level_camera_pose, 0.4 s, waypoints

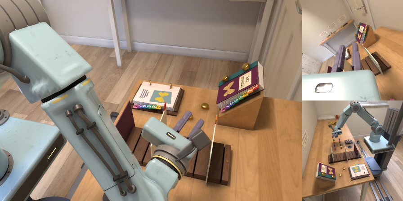R 70 374 344, 56 -7 82, 80 31 -52, 18. Base. Camera 611, -4 66 75, 100 6 0
R518594336556493582580531448018 B500500500

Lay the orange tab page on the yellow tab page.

R526610323539506592591511460018
